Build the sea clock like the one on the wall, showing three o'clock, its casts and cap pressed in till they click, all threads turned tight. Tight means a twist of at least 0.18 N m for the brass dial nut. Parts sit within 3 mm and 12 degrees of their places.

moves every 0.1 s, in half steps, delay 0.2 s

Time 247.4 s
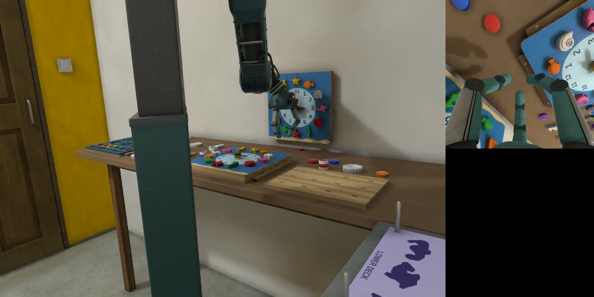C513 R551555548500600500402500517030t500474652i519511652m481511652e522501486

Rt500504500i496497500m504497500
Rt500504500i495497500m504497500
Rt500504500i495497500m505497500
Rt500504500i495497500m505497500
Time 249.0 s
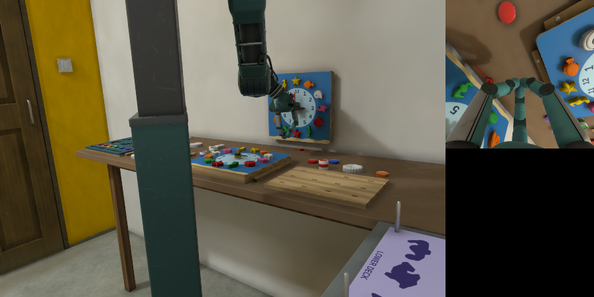C513 R555557553512599512401511511000t500491653i506504654m494504654e521502483

R527518532524486472500
R527520530524486472500i493496496m507496496
R525522531523486476500
R525524529519488479500
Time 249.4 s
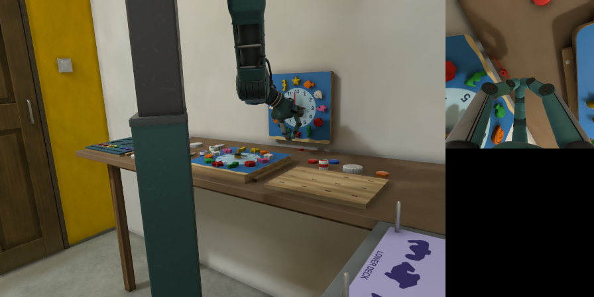C513 R561560560528591530404528504000t500492653i506504654m494504654e520505478

R520526523512492488500i494496496m506496496
R515526518505496495500
R510518511
R505508505
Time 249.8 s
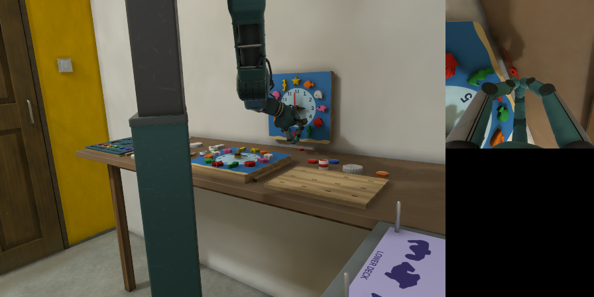C513 R566566566536583542408539500000t500492653i506504654m494504654e520505478

hold
Ri494497496m506497496
hold
hold
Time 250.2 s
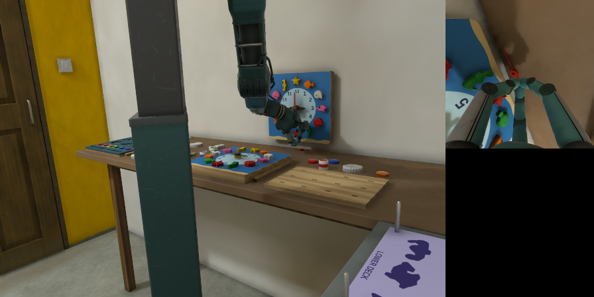C513 R567567567536583543408539500000t500492653i506504654m494504654e521504481

R495488493495504505500
R485474484490508512500
R476462475485510518500i495497497
R473460468481512521500m505497497
